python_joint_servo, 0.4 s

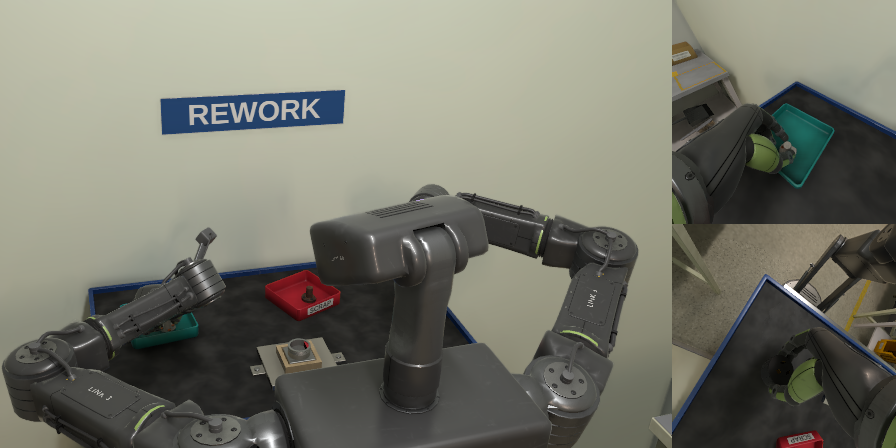R joints 106 47 -97 98 106 -95 -124, 480 -239 66, 53 -3 -85, -84 9 -53, 40, tips 15 17 124, 23 73 125, 7 71 125, -10 43 56, -22 42 51. L joints 82 39 -82 99 37 -90 132, 617 204 33, 47 -25 -85, -45 -89 1, 6, tips 15 -33 124, 16 -64 125, 7 -44 74, -10 -40 66, -21 -39 59. Torso joints 410. Base. Camera -625 340 867, 84 -31 -45, -32 -95 6
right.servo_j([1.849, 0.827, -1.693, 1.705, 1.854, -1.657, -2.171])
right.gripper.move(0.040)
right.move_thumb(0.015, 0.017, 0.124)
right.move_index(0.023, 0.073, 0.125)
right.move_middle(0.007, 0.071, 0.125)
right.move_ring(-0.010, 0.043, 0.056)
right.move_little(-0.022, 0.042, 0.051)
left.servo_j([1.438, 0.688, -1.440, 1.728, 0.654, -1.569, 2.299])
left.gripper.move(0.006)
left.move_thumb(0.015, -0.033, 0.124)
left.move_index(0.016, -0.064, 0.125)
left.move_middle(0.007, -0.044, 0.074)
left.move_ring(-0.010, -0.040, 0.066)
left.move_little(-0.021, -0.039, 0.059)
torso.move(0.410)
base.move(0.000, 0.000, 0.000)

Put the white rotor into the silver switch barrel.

right.gripper.move(0.025)
right.move_thumb(0.017, 0.041, 0.119)
right.move_index(0.021, 0.058, 0.121)
right.move_middle(0.007, 0.062, 0.122)
right.move_ring(-0.010, 0.044, 0.056)
left.servo_j([1.455, 0.687, -1.425, 1.730, 0.670, -1.587, 2.284])
left.gripper.move(0.000)
left.move_thumb(0.015, -0.039, 0.124)
left.move_index(0.016, -0.058, 0.125)
left.move_middle(0.007, -0.044, 0.073)
